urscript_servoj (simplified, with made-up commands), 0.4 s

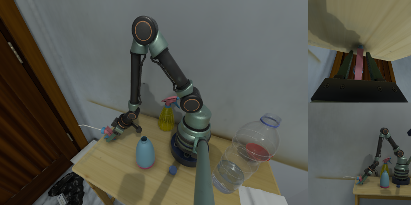R joints -15 31 141 -31 0, 389 106 25, 60 16 -78, -27 96 0, 40. Camera 16 380 524, 33 -75 -57, -91 -41 0
servoj([-0.2664, 0.5435, 2.4636, -0.5408, -0.0052])
rq_move(128)

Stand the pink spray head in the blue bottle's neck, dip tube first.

servoj([-0.2643, 0.6798, 2.5184, -0.9379, -0.0076])
